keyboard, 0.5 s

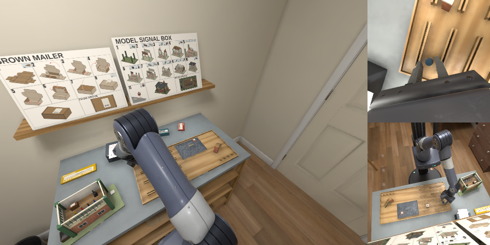R -252 711 501, 17 94 30, 87 0 -49, 33. Base. Camera 755, 0 62 79, 100 0 0

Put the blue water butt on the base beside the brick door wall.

> f9
